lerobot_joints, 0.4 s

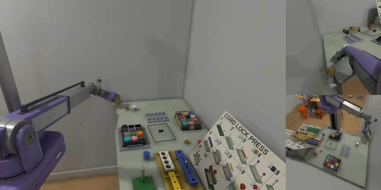R joints -90 79 272 -59 -59 144, 198 867 863, 18 71 -68, 97 -24 1, 44, tips 15 18 122, 24 77 123, 6 77 123, -8 31 78, -18 32 70. Torso joints 632. Base. Camera 574 -462 1539, -11 90 -43, 99 13 1
{"j1.pos": -89.9, "j2.pos": 79.1, "j3.pos": 272.1, "j4.pos": -58.5, "j5.pos": -58.7, "j6.pos": 143.8, "grip.pos": 47, "thumb_x.pos": 14.6, "thumb_y.pos": 17.8, "thumb_z.pos": 122.2, "index_x.pos": 23.7, "index_y.pos": 76.7, "index_z.pos": 123.2, "middle_x.pos": 6.4, "middle_y.pos": 76.8, "middle_z.pos": 122.7, "ring_x.pos": -8.4, "ring_y.pos": 31.4, "ring_z.pos": 78.4, "little_x.pos": -18.5, "little_y.pos": 31.9, "little_z.pos": 70.5, "t1.pos": 632.0, "forward.pos": 0.0, "left.pos": 0.0, "turn_left.pos": 0.0}

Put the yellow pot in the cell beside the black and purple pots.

{"j1.pos": -89.7, "j2.pos": 77.8, "j3.pos": 282.1, "j4.pos": -59.2, "j5.pos": -57.9, "j6.pos": 145.0, "grip.pos": 47, "thumb_x.pos": 14.5, "thumb_y.pos": 18.3, "thumb_z.pos": 121.6, "index_x.pos": 23.5, "index_y.pos": 76.8, "index_z.pos": 123.1, "middle_x.pos": 6.2, "middle_y.pos": 76.0, "middle_z.pos": 122.8, "ring_x.pos": -8.4, "ring_y.pos": 31.4, "ring_z.pos": 78.3, "little_x.pos": -18.3, "little_y.pos": 32.4, "little_z.pos": 69.9, "t1.pos": 632.0, "forward.pos": 0.1, "left.pos": -0.2, "turn_left.pos": 0.0}
